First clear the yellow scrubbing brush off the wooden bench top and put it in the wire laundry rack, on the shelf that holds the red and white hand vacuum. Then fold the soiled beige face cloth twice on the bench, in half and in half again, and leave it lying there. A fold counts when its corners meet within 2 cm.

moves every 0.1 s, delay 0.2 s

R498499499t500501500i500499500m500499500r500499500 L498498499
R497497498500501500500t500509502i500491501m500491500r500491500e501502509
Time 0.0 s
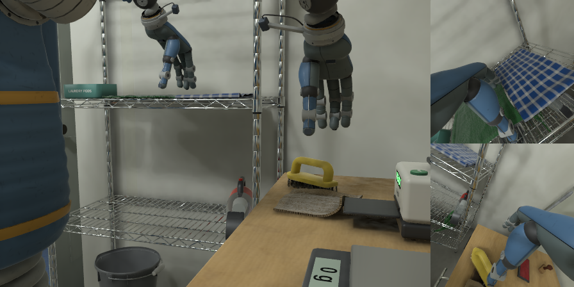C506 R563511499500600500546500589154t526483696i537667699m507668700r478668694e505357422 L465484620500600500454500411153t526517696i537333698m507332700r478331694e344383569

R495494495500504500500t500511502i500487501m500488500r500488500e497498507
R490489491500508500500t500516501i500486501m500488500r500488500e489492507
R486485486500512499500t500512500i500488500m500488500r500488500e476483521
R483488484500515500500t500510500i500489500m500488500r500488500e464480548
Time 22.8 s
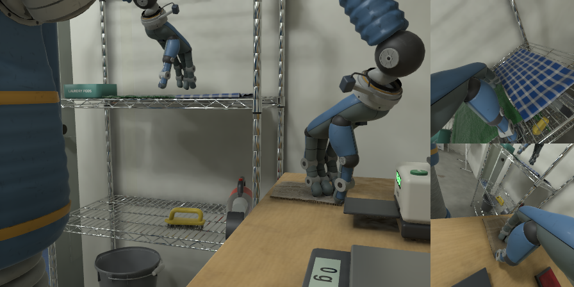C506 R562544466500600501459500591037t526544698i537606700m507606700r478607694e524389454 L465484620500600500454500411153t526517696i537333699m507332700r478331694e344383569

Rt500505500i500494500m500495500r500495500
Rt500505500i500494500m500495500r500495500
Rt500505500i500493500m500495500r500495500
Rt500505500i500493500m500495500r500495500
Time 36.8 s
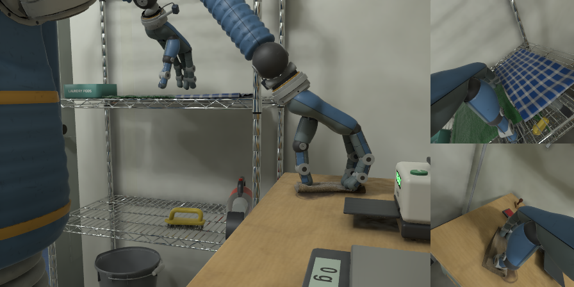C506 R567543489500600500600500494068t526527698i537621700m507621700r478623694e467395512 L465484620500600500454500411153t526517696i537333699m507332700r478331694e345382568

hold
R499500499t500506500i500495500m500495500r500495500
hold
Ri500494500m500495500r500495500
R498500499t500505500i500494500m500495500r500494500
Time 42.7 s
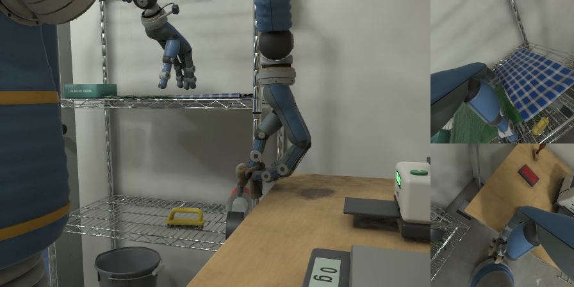C506 R532541501445582517577557473001t526558698i537586700m507584699r478581693e516373445 L466484620500600500454500411153t526517696i537333698m507332700r478331694e344383569

R545498483e523522476
R543498484e520521479
R537499486e517519484
R527499489
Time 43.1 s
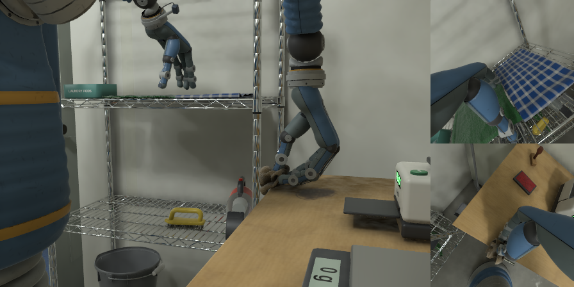C506 R545541497445581518577558474001t526558698i537586700m507584699r478581693e521377437 L465484620500600500454500411153t526517696i537333699m507332700r478331694e344382569

hold
hold
R499498499
hold
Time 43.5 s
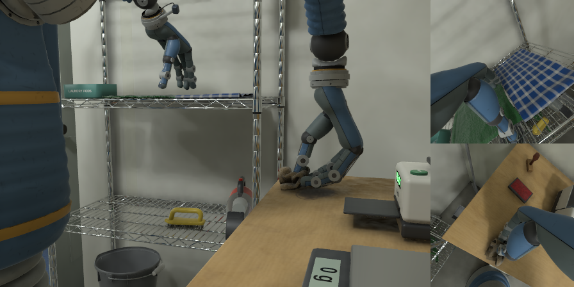C506 R556542493445581518577558474001t526558698i537586700m507584699r478581693e526381431 L466484620500600500454500411153t526517696i537333699m507332700r478331694e344383569

R499498500500500499500
hold
Rt502510496i500498498m500502499r499507501
Rt501492499i500516501m500515500r499522502
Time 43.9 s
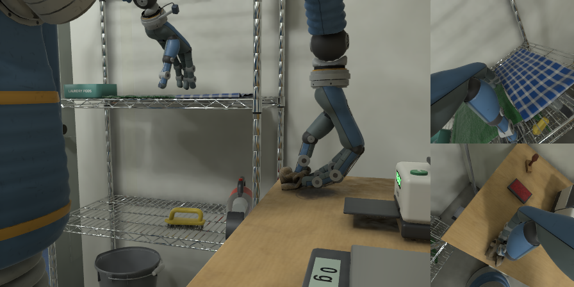C506 R556542493445582518578557474001t526558698i537586700m507584699r478581693e525380431 L465484620500600500454500411153t526517696i537333698m507332700r478331694e344383569

Rt501479500i500523501m501521500r500528501
Rt500475501i499519500m501527500r501521500
Ri500514499m501512499r501512499
Rt500493500i500516499m500516501r500508499
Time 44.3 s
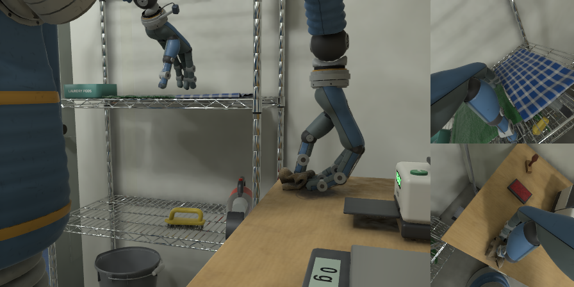C506 R556542493446582518578557474020t527551697i537599701m507596699r477600695e525380431 L465484620500600500454500411153t526517696i537333698m507332700r478331694e344383569

Rt500499500i500514500m499516503
Ri500514500m499517503
Ri500512501m499517503
Rm500515503
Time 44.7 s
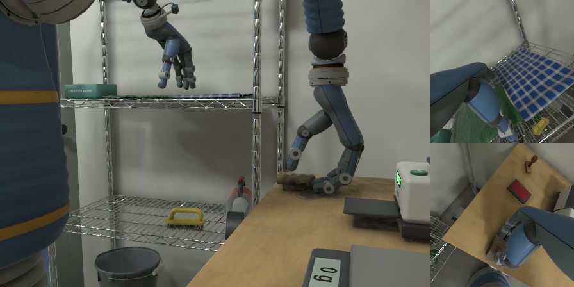C506 R556540494446582518578557473050t526534698i537612698m507609698r478615694e524379432 L465484620500600500454500411153t526517696i537333699m507332700r478331694e345383569

R499503497i500510502m500515503
R499502497
R499501497
Ri500509503m499513503
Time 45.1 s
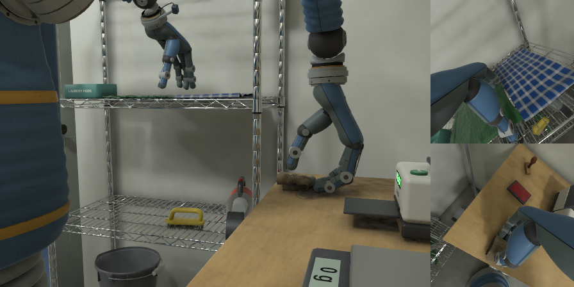C506 R556540494447583518578556473054t526534698i537615698m507613698r478615694e524379432 L465484620500600500454500411153t526517696i537333699m507332700r478331694e345383569

R502500497
R505498496i501507502m499510502
R510491494
R514482492m500507502
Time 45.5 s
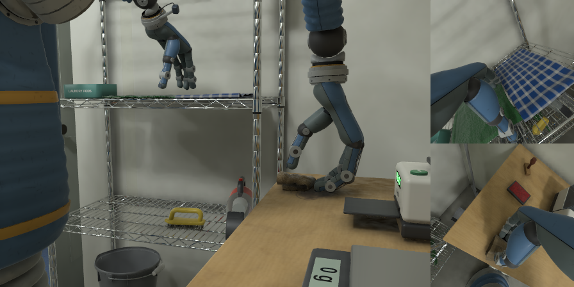C506 R557539493447583518578556473057t526534698i537616700m507618700r478615694e524379431 L465484620500600500454500411153t526517696i537333699m507332700r478331694e345383569

R512465493500501500500i500504500m500504501e496492485
R504450496499502498500i500496499m501494499
R486449500496504492500i499493499m501490498e471464508
R469460503493506487500i499493499e460458528 L496498500
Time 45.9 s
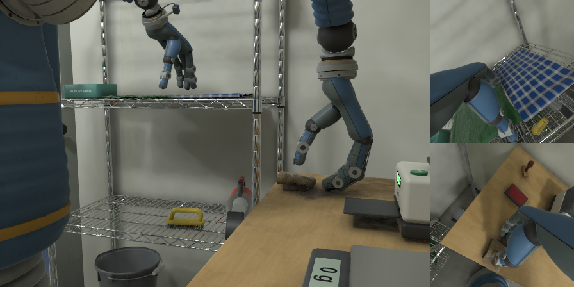C506 R561535491446582518578557473064t526535698i538623701m506626702r478615694e525378426 L466484620499600500454500411153t526517696i537333698m507332700r478331694e345383569

R458474505491508483500m500495499e453459548
R454484506490509482500e449465559
R453488506490509483500e449473562
R453490506490509483500e450481561 L500498499
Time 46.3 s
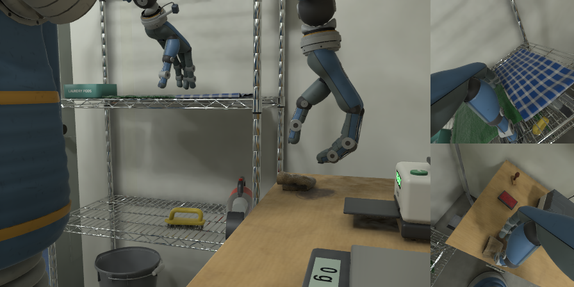C506 R555522492458589517582546466055t526535698i537615700m507616700r478615694e511363431 L465484620500600500454500411153t526517696i537333699m507332700r478331694e344383569

R454490505491509484500 L499498498
R457491505492509485500
R464492504493507488500
R472494503494505491500
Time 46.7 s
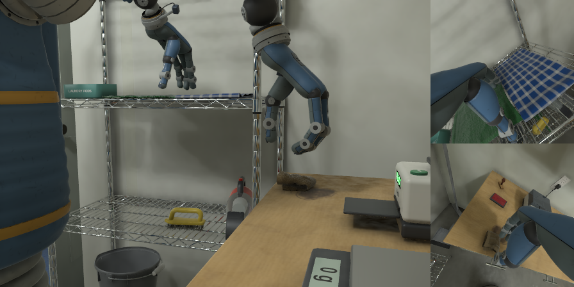C506 R542519494479597511585523453055t526534698i537615700m507615700r478615694e490353452 L466484620499600500454499411153t526517696i537333698m507332700r478331694e345383569

R483497502496503495500 L499498499
hold
hold
hold
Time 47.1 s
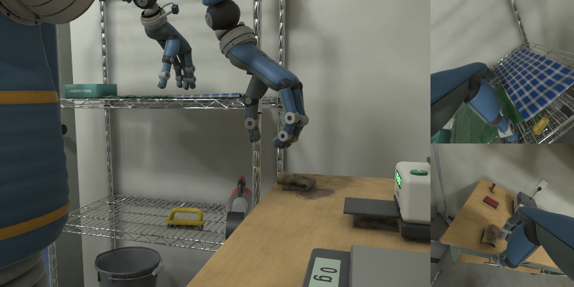C506 R533517494494600505583508445055t526534698i537615700m507615700r478615694e473352467 L465484620500600500454500411153t526517696i537333698m507332700r478331694e345383569

hold
R498497500
hold
hold
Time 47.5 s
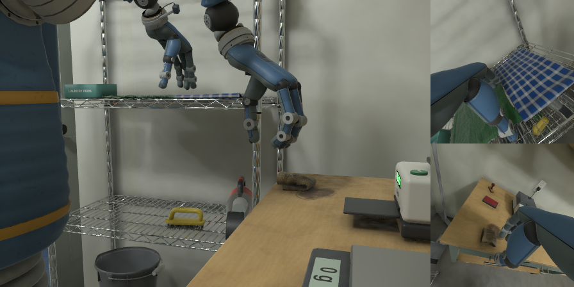C506 R532518494493600504583508445055t526535698i537615700m507615700r478615694e473352468 L466484620499600500454500411153t526517696i537333699m507332700r478331694e345383568

R498498500
hold
L498499499
hold
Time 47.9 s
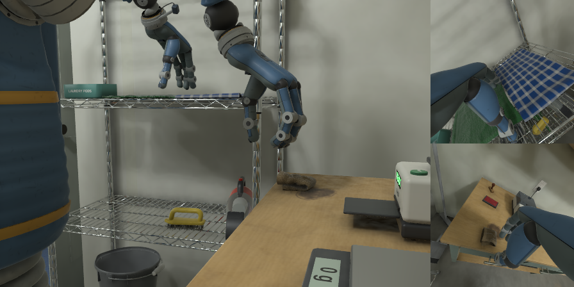C506 R532517495493600504583508445055t526535698i537615700m507615700r478615694e473352467 L465484620500600500454500411153t526517696i537333698m507332700r478331694e345383568

hold
R502500500500498498500t500492500i500508500m500508500r500508500
R506503501499496497500t500484500i500516500m500516500r500517500
R510507502498493494500t500477500i500523500m500522500r500520501
R513509503497491493500t500478500i500521500m500521500r500521500
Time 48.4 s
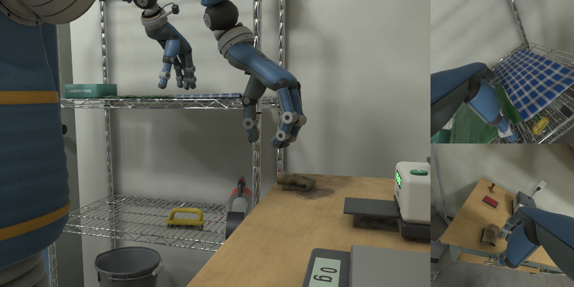C506 R532517495493600505583508445057t526533698i537616700m507617700r478617694e473352468 L465484620500600500454500411153t526517696i537333698m507332700r478331694e345383569

R515510504496489491500r500514500
R516511504496489491500e474526549
R516511503496489490500i500502500e471530552
R515511503496489490500
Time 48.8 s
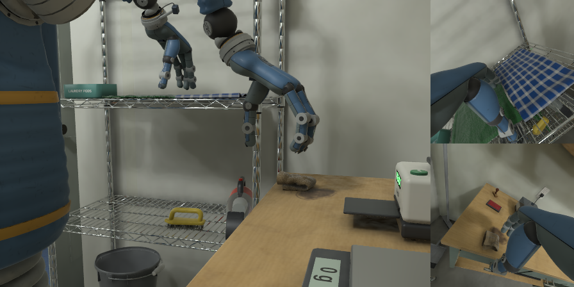C506 R538521496500600501589500455110t526507698i537642700m507643700r478643694e466357480 L465484620500600500454500411153t526517696i537333698m507332700r478331694e345383568

R515511503496489490500e481532543
R515511502496490490500e496530532
R514513502497490491500e506528525
R513514502498492492500 L499498499
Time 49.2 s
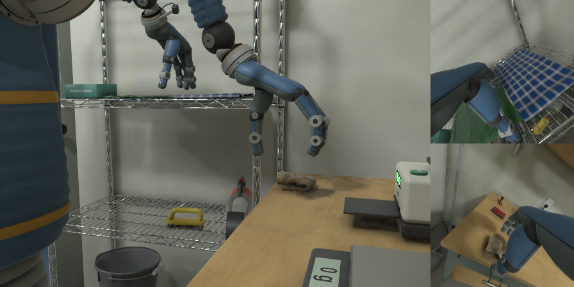C506 R543525497509600497593491465112t526506698i537644700m507644700r478645694e458364491 L465484620500600500454500411153t526517696i537333698m507332700r478331694e345383568

R509516502499494494500
R505516501499496495500
R501517500
R500516499
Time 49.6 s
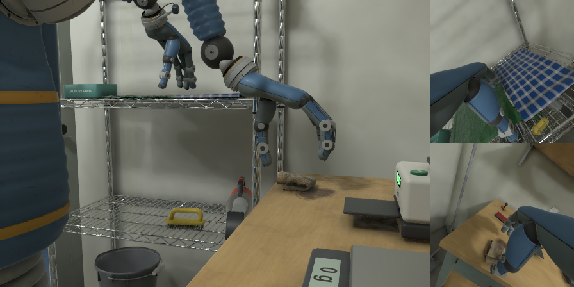C506 R549530498517598495595482475112t526506698i537644700m507644700r478645694e460371497 L466484620500600500454500411153t526517696i537333699m507332700r478331694e345383568

R499516499
R499515499
R499515499
R499513499
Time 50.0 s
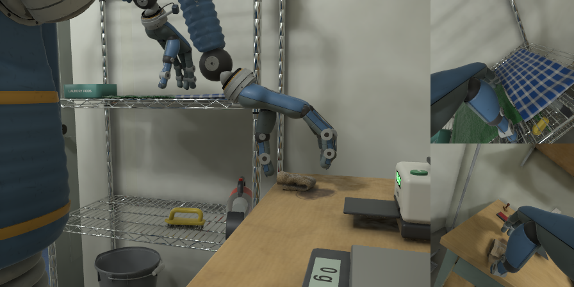C506 R550536498520598495595479477112t526506698i537644700m507644700r478645694e464377501 L465484620500600500454500411153t526517696i537333699m507332700r478331694e345383568

R498509499
hold
hold
hold
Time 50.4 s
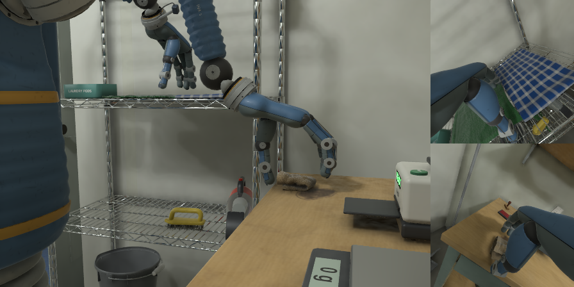C506 R550541498520598495595479477112t526506698i537644700m507644700r478645694e467381503 L466484620500600500454500411153t526517696i537333698m507332700r478331694e345383568

hold
R499498499
R500498498
R500499498
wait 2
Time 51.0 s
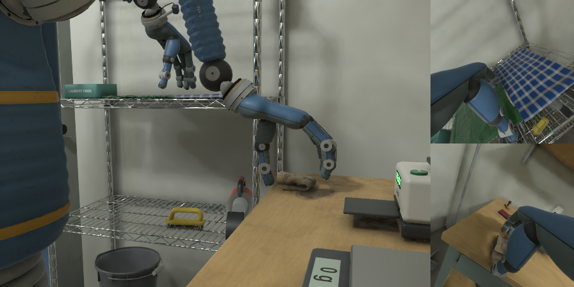C506 R550541498520598495595479477112t526506698i537644700m507644700r478645694e467381503 L465484620500600500454500411153t526517696i537333699m507332700r478331694e345383568

hold
R502498499
R506498499
R510498499
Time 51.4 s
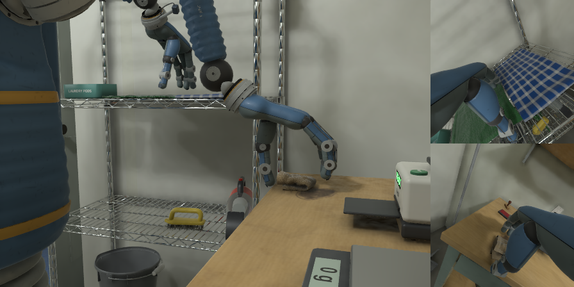C506 R550541498520598495595479477112t526506698i537644700m507644700r478645694e467381503 L465484620500600500454500411153t526517696i537333699m507332700r478331694e345383568

R511498499
R511498499
R510498499t501501500
R508498499t502504500
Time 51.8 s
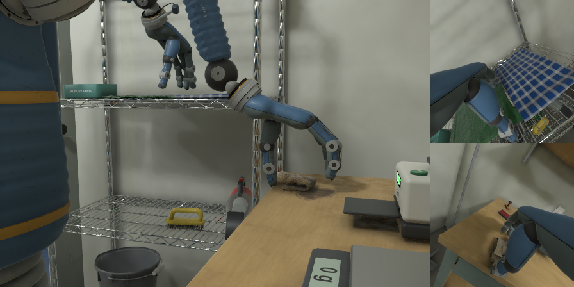C506 R553541498519598495595480477115t525502698i537644700m507644700r478645694e470381502 L465484620500600500454500411153t526517696i537333698m507332700r478331694e345383568

Rt502507500
Rt503511501
Rt503513501
Rt504514501
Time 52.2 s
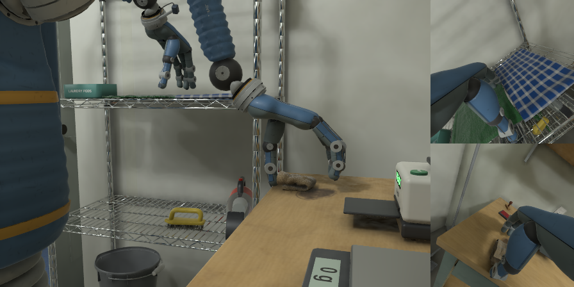C506 R555542498519598495596481477119t525498697i537644700m507644700r478645694e471381502 L465484620500600500454500411153t526517696i537333698m507332700r478331694e345383568

R502497499t504516501
R500497499t504517501
R496497499t505518501
R494496499t505519501
R493494499t505519501
Rt504518501
R502494499t503516501
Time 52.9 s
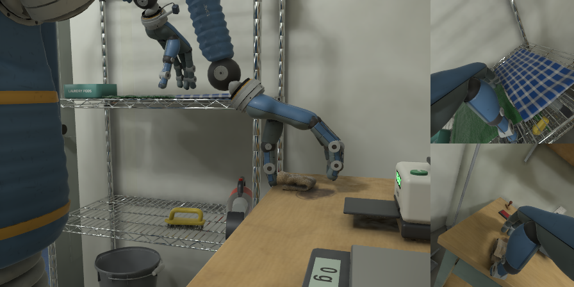C506 R553542498519598495595481477115t526502697i537644700m507644700r478645694e470381502 L466484620500600500454500411153t526517696i537333698m507332700r478331694e345383568

R507495499
R508498499t498495500
R507498499t497488500
Rt497487500
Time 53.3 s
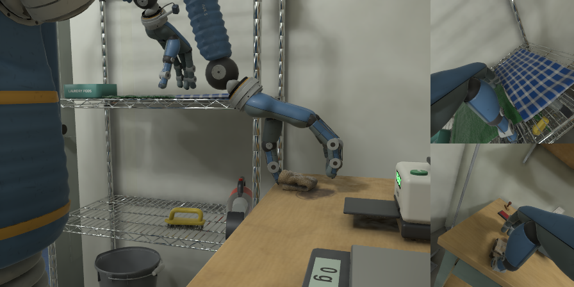C506 R554541498520598495595480477098t530520698i537644700m507644700r478645694e470381502 L466484620500600500454500411153t526517696i537333699m507332700r478331694e345383568

hold
hold
hold
hold
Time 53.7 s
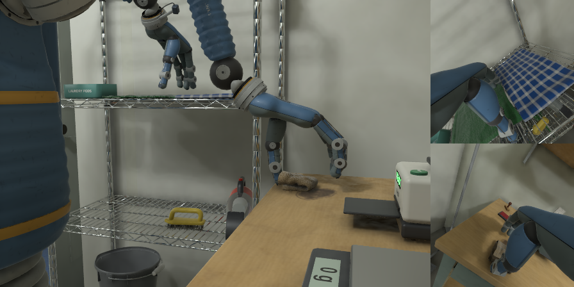C506 R556540498520598495595480477111t527506699i537644700m507644700r478645694e470381502 L465484620500600500454500411153t526517696i537333699m507332700r478331694e345383568

R495498499
R492495500
R488489500
R487481500
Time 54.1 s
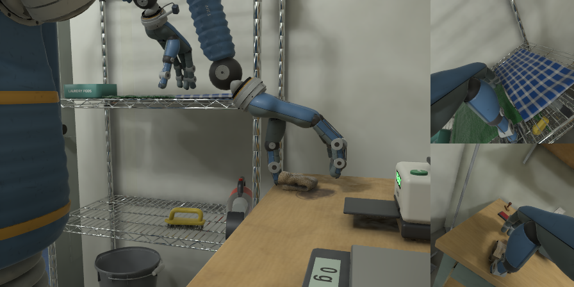C506 R555540498520598495595479477112t527506699i537644700m507644700r478645694e470381502 L465484620500600500454500411153t526517696i537333699m507332700r478331694e345383568

R486473500500500501500
R485468498501502502500
R480469495502505505500
R474471493503508508500
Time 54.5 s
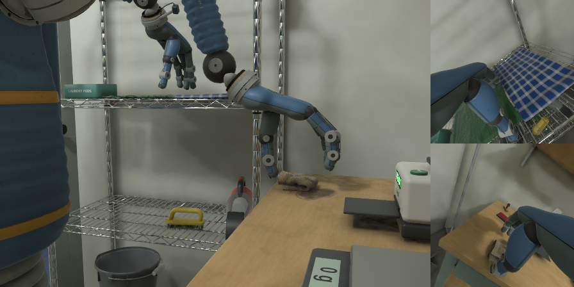C506 R551533498520598495595480477112t527506699i537644700m507644700r478645694e463375500 L465484620499600500454500411153t526517696i537333699m507332700r478331694e345383568

R469474491503510510500
R467477491503510511500
R471481492503509510500
R477486493502507508500
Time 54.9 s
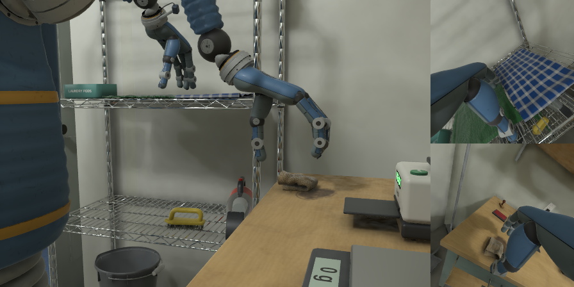C506 R543526496512599497594488468112t527506699i537644700m507644700r478645694e457367494 L465484620499600500454499411153t526517696i537333699m507332700r478331694e345383568

R485492495
hold
R496498499500500502500
hold
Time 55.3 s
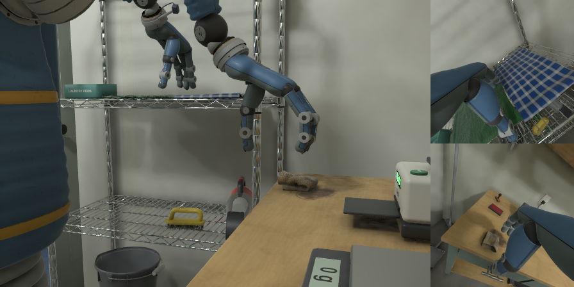C506 R536521494505600499592495460112t527506699i537644700m507644700r478645694e458358484 L466484620500600500454500411153t526517696i537333698m507332700r478331694e345383568

hold
hold
hold
hold
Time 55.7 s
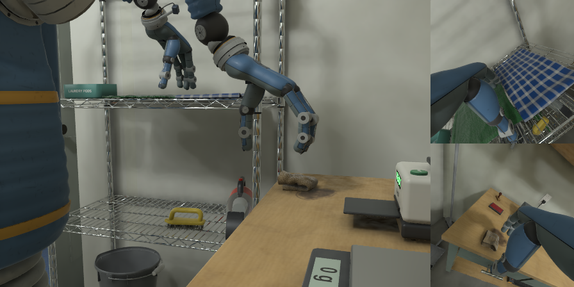C506 R535521494503600499592497460112t527506699i537644700m507644700r478645694e460357483 L466484620500600500454500411153t526517696i537333698m507332700r478331694e345383568

hold
hold
hold
hold
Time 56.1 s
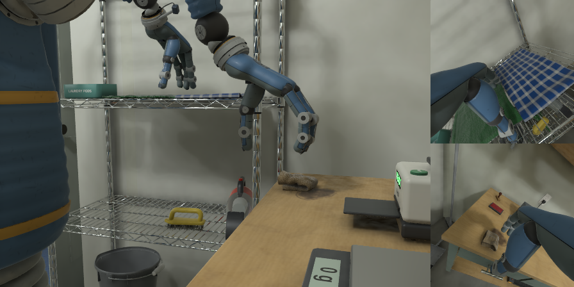C506 R535521494503600499592497460112t527506699i537644700m507644700r478645694e460357483 L465484620500600500454500411153t526517696i537333699m507332700r478331694e345383568

hold
hold
hold
hold
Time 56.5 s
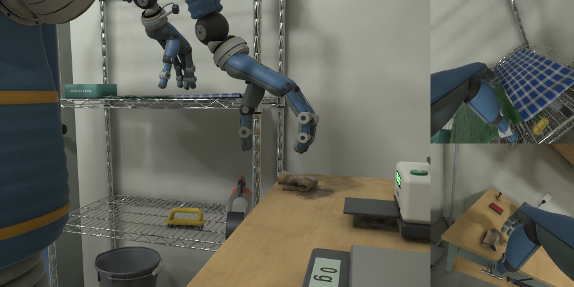C506 R535521494503600499592497460112t527506699i537644700m507644700r478645694e460357483 L466484620500600500454500411153t526517696i537333698m507332700r478331694e345383568

done
